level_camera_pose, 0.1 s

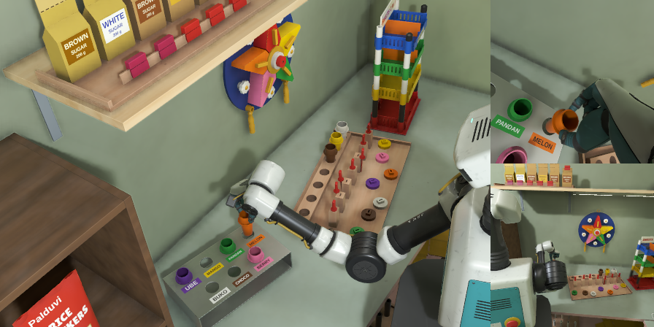R -115 1099 1079, 0 100 0, -61 0 79, 20, tips 15 21 124, 15 67 126, 7 45 63, -10 42 56, -22 42 51. Base. Camera 1250, -7 65 76, 99 10 0
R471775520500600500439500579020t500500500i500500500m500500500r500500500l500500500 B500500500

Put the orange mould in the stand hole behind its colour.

R471781520500600500439500579005t501514497i502487496l501500500
